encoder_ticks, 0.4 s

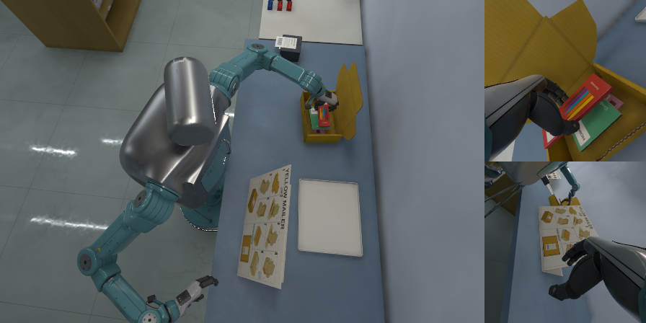R joints -42 44 54 115 118 -73 -95, 297 -422 907, 44 17 -88, 29 90 32, 58, tips 15 10 124, 21 83 125, 4 83 125. L joints 5 66 5 116 40 -77 42, 456 481 902, -3 9 -100, -93 -36 0, 44, tips 15 -17 124, 21 -76 125, 4 -76 125. Torso joints 277. Base. Camera 397 -254 1920, -17 31 -93, 91 41 -3
1570,2549,2659,3358,3390,1223,962,58,15,10,124,21,83,125,4,83,125,2104,2795,2109,3369,2498,1170,2523,44,15,-17,124,21,-76,125,4,-76,125,277,0,0,2048

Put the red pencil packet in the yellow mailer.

1571,2550,2659,3358,3390,1223,962,58,15,10,124,21,83,125,4,83,125,2123,2794,2093,3359,2484,1153,2540,30,15,-35,120,21,-64,123,4,-70,123,277,0,0,2048
